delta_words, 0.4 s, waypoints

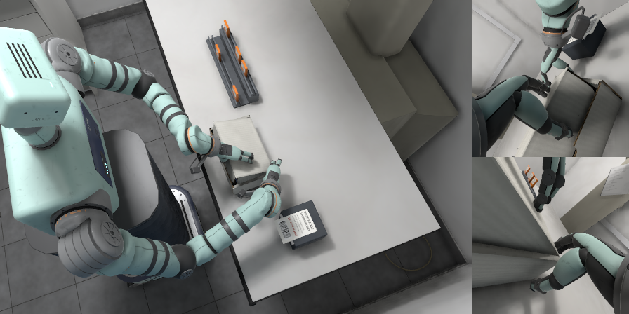R 114 1161 401, 8 97 25, 35 -26 90, 60, tips 13 3 105, 18 75 105, 3 75 105. L -3 1106 430, 20 98 9, -98 20 6, 74, tips 14 2 104, 17 -86 104, 3 -83 105. Base. Camera 1217, -1 93 37, 100 1 0

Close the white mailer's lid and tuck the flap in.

R right 0 tipaway 0 open 1t500501500i499499500m500500501 L left 7 down 9 near 4 tipnear 5 tipleft 12 close 17t498495501i501511502m500504500 B500500500
